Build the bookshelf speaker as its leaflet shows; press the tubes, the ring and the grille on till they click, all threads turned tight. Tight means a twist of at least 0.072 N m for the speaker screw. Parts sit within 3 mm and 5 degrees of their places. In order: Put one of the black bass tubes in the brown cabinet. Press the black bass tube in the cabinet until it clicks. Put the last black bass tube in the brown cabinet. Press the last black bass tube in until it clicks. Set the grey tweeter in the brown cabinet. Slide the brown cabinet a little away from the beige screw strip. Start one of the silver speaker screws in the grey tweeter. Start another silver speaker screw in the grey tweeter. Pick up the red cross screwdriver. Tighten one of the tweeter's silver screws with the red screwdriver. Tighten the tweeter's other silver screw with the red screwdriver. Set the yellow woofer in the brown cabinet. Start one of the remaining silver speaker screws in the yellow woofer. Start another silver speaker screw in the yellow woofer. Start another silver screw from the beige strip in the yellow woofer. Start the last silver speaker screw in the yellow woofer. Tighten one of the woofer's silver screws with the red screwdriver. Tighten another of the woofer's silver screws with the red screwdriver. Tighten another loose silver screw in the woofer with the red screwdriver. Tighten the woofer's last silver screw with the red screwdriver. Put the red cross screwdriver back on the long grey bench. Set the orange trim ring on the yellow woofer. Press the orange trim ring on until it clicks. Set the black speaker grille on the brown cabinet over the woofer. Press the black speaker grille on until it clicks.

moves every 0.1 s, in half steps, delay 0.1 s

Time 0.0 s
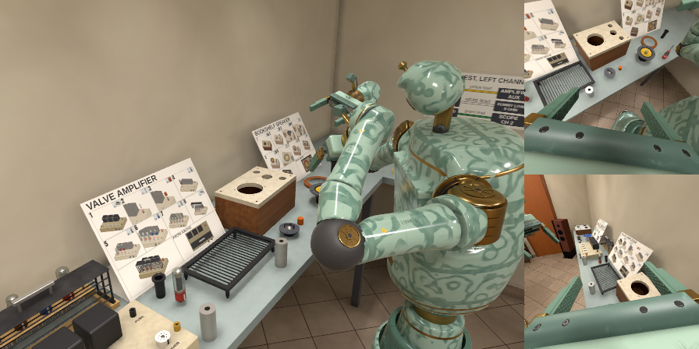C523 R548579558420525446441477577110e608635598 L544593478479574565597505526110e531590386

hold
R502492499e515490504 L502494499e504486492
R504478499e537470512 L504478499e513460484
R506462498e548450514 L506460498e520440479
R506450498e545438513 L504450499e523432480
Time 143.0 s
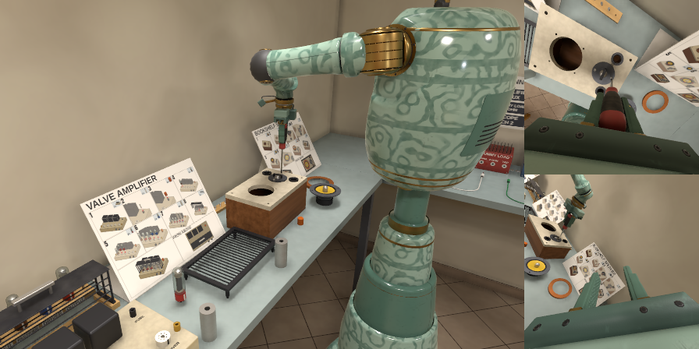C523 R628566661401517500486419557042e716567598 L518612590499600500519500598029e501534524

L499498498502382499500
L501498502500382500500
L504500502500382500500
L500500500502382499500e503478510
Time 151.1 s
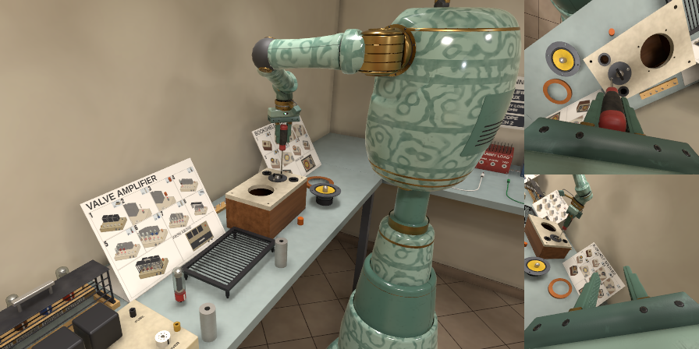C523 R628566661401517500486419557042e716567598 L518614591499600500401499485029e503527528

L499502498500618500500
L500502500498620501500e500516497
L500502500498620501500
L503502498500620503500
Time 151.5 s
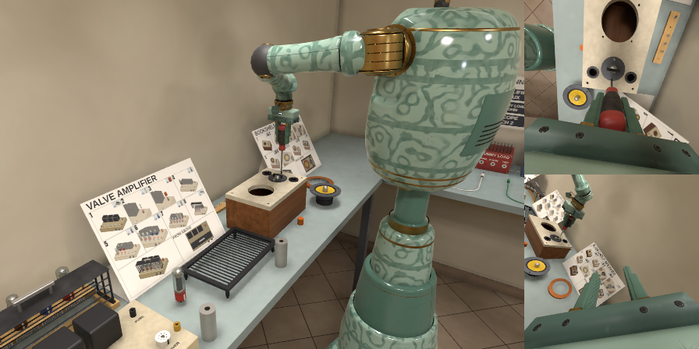C523 R628566661401517500486419557042e716567598 L518614590500600500426500568029e502531526

L499502498500618500500
L499502498500620500500
L499502498500620500500
L500502500498620501500e502510499
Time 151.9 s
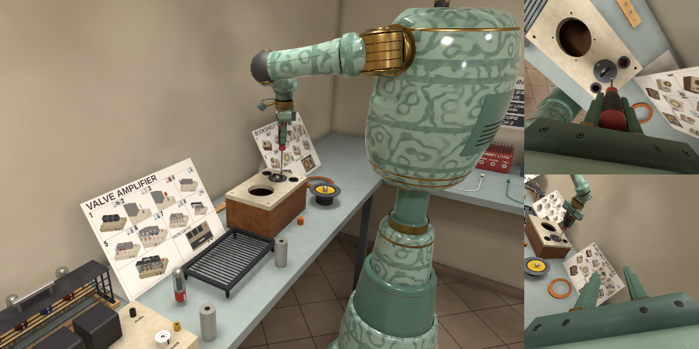C523 R628566661401517500486419557042e716567598 L518614590500600500507500600029e502535524

L498502501498618501500
L502502499500620503500
L500502497501618502500
L497502500500616500500
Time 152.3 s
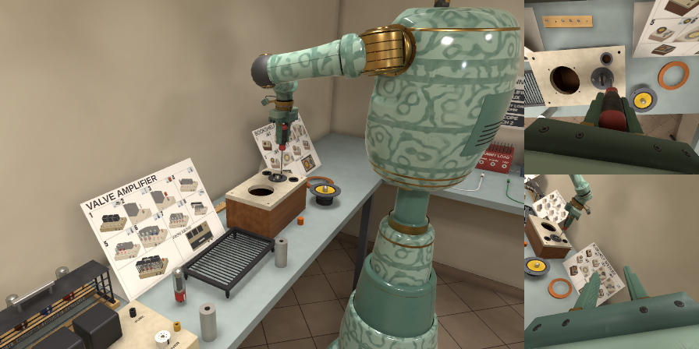C523 R628566661401517500486419557042e716567598 L518614590499600500582501557029e502538523

L497502500500604500500
L499500498501588502500
L500494500501552502500
L498488501500512500500
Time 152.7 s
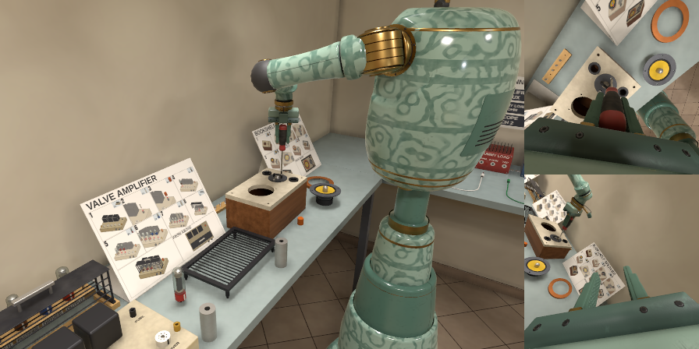C523 R628566661401517500486419557042e716567598 L518614590500600500600501490029e502541522

L500490503500460500500
L500496500500418500500e498482504
L500498497502394499500
L500498497502386499500
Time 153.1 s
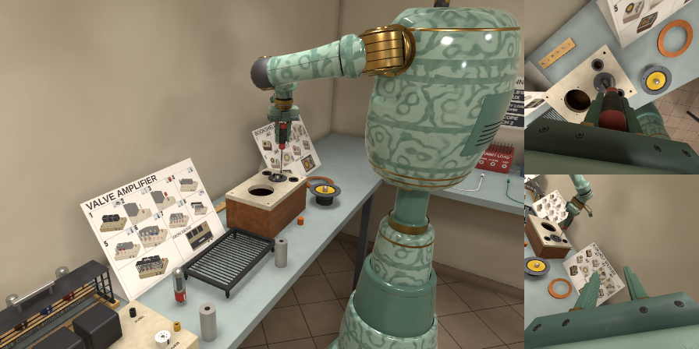C523 R628566661401517500486419557042e716567598 L517613590499600500596501528029e502539523

L503500500500384500500
L503500500500382500500
L500498500502382499500e498480504
L502498499502382499500
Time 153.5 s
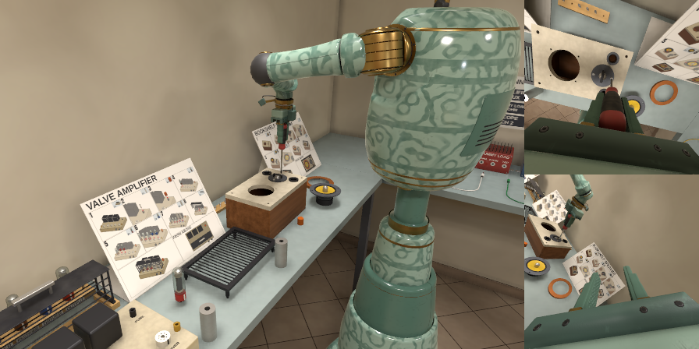C523 R628566661401517500486419557042e716567598 L518613590499600500540500592029e502536524

L500498497502382499500
L502498499500382500500
L501498502500382500500
L500500500502382499500e502478509
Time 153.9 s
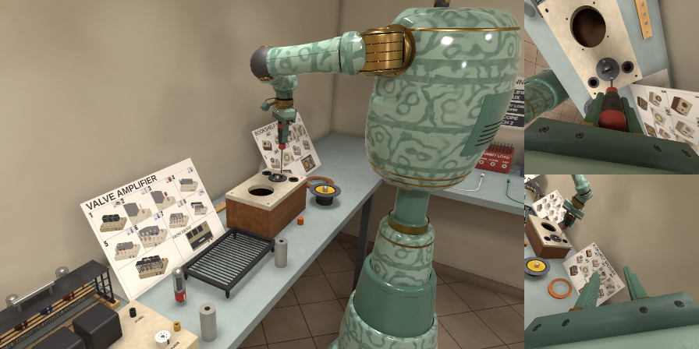C523 R628566661401517500486419557042e716567598 L518612590499600500454500589029e501533525

L499500498502382499500
L499498498502380499500
L500498497502382499500
L502498499502384499500
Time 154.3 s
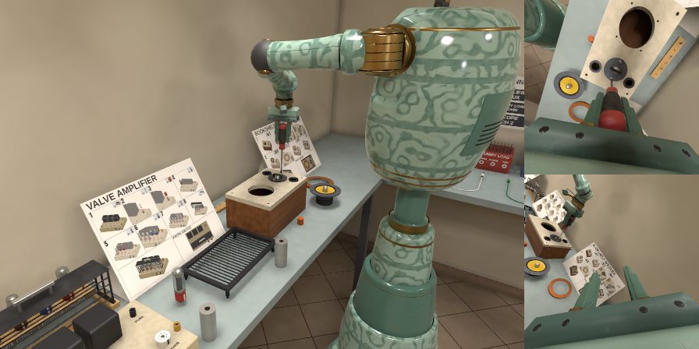C523 R628566661401517500486419557042e716567598 L517613590499600500402499519029e502528526

L500498500502382499500e504478512
L499498498502382499500
L500498497502382499500
L501498502500384500500
